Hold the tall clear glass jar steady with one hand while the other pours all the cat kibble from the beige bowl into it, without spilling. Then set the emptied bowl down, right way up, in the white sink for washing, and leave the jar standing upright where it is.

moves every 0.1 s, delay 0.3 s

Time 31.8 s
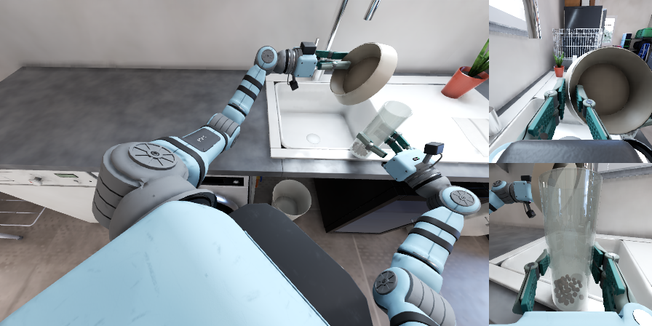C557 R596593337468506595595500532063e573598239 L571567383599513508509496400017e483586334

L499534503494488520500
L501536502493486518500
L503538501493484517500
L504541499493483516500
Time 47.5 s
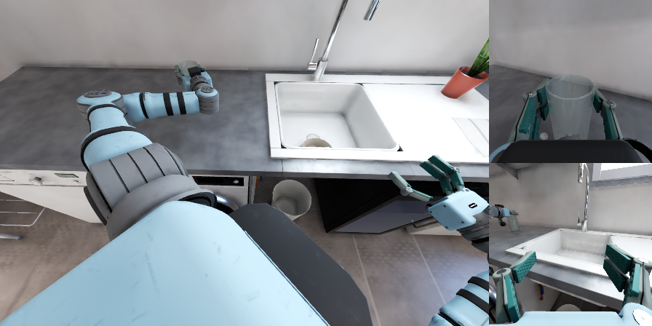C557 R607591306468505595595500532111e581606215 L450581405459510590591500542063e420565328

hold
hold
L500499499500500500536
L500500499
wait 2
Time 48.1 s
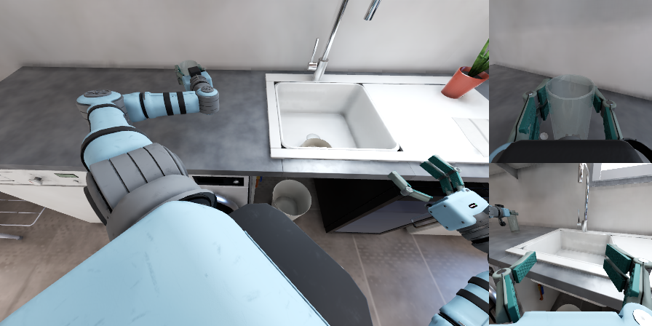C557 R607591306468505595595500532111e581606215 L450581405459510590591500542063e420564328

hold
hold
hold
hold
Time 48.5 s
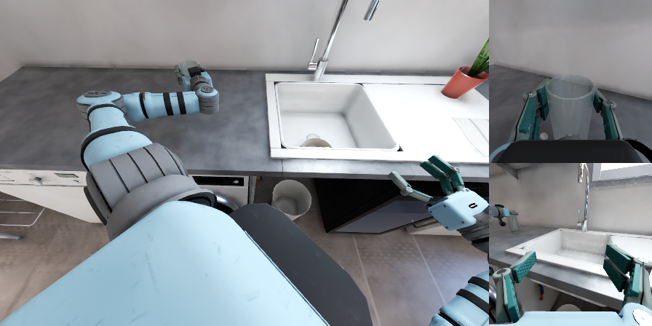C557 R607591306468505595595500532110e581606215 L450581405459510590591500542071e420565328

hold
hold
L505498487
L511496472
L516495464
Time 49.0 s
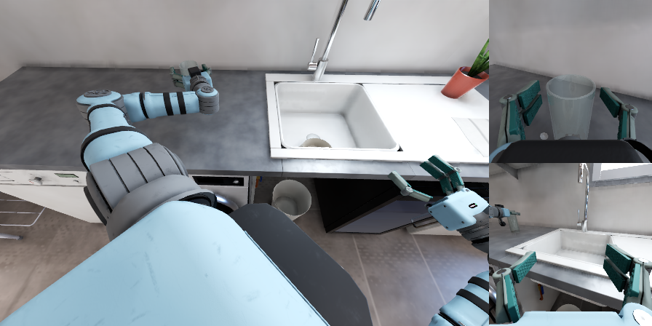C557 R607591306468505595595500532110e581606215 L450581405459510590591500542100e420565328

L517495463
L515496464
L513497468
L511498475
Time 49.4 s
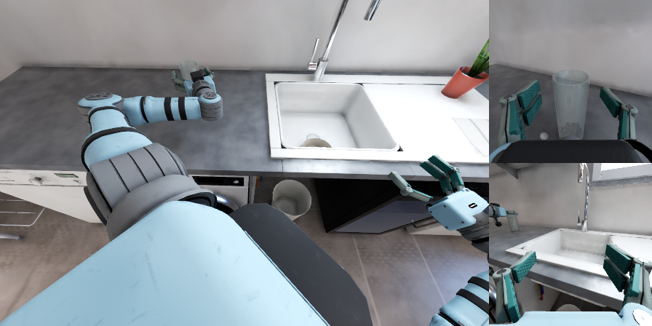C557 R607591306468505595595500532111e581606215 L456580393459511591591500541100e421574325

L509498480
L505498489
hold
L499500500
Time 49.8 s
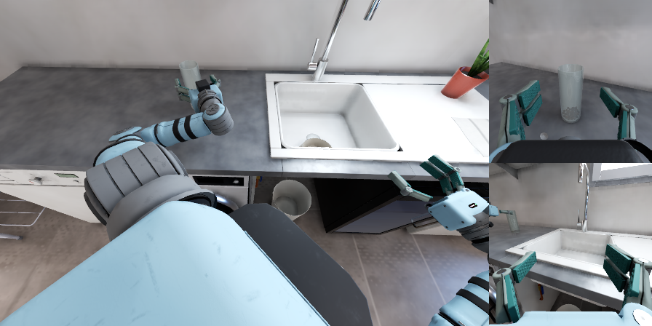C557 R607591306468505595595500532110e581606215 L461579381459512590591500541100e427589321

hold
hold
hold
hold
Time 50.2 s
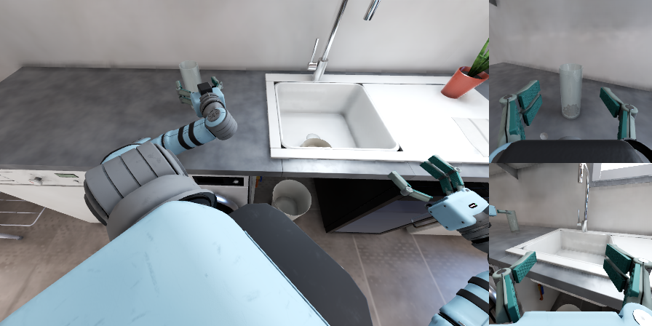C557 R607591306468505595595500532110e581606215 L462578378459511590591500542100e430594318

hold
hold
hold
hold
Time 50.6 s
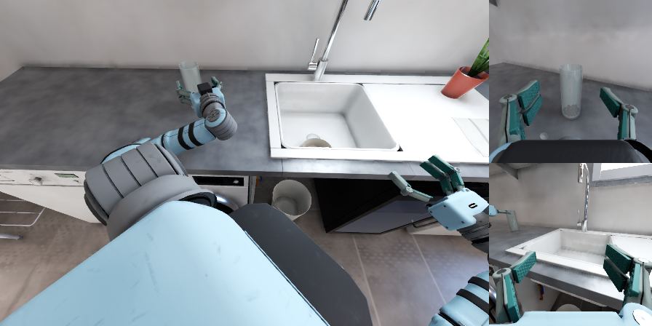C557 R607591306468505595595500532111e581606215 L462578378459510590591500542100e430594318

hold
hold
hold
hold
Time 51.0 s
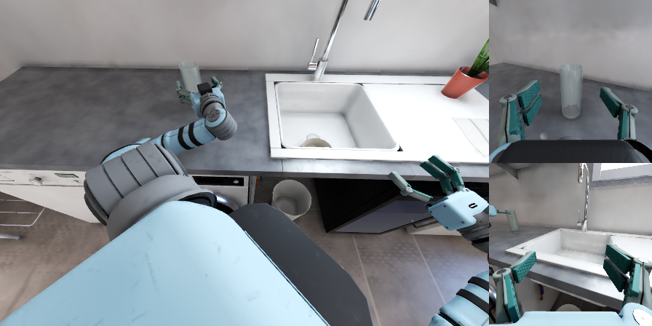C557 R607591306468505595595500532110e581606215 L462578378459510590591500542100e430594318

done
